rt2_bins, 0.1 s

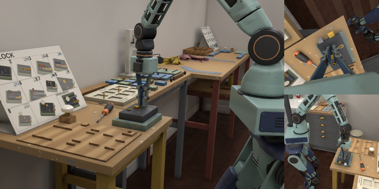R 396 -294 68, 0 1 -100, -80 60 1, 8. Base. Camera 410 1008 429, -1 -97 -25, -100 0 4

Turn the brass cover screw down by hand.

0 128 129 128 128 128 92 242 128 128 128
